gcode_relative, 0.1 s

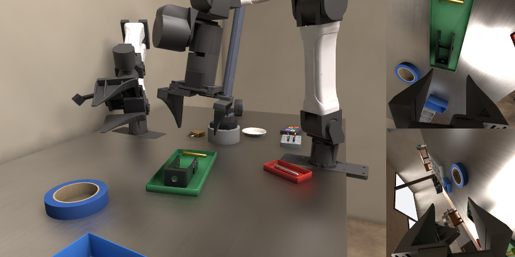R 348 -159 981, 77 50 -39, -36 -16 -92, 75. L 303 81 978, 12 -12 -99, -26 96 -14, 75. Camera 820 379 1135, -83 -50 -26, -51 86 -1

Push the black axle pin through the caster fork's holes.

M2
